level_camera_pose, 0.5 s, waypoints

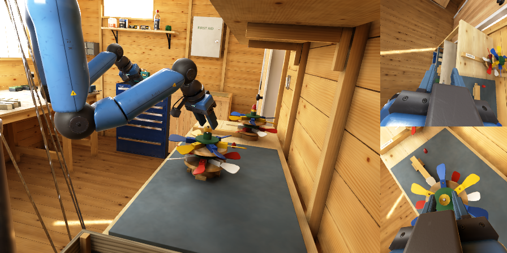R 81 224 846, 42 79 45, 73 -1 -68, 41. L -245 177 1306, 42 73 54, 91 -34 -25, 41. Base. Camera 432, 2 27 96, 100 -8 0
R520556461542579545573499432041 L439544576542573554591466475041 B500500500

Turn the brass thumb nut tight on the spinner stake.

R518547475532585541581498442041
